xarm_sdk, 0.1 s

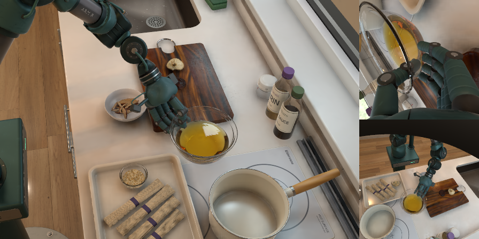R 605 -4 54, 43 -56 -71, -43 56 -71, 2, tips 0 -8 142, 35 6 146, 12 12 146, -12 12 146, -35 5 145. Camera 357 -766 999, 20 62 -76, 97 -24 6
arm.set_servo_cartesian([605.3, -3.6, 54.0, -135.0, -0.1, -142.2])
arm.set_gripper_position(12)
arm.move_thumb(0.0, -8.3, 142.2)
arm.move_index(34.5, 5.6, 145.6)
arm.move_middle(11.5, 11.7, 146.4)
arm.move_ring(-11.5, 11.6, 146.2)
arm.move_little(-34.5, 5.2, 145.5)

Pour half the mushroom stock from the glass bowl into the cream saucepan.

arm.set_servo_cartesian([605.4, -3.6, 55.1, -134.7, -0.1, -142.2])
arm.set_gripper_position(0)
arm.move_thumb(0.0, 11.7, 130.8)
arm.move_index(34.5, -3.8, 141.3)
arm.move_middle(11.5, -0.8, 141.4)
arm.move_ring(-11.5, -0.9, 141.2)
arm.move_little(-34.5, -3.1, 141.6)
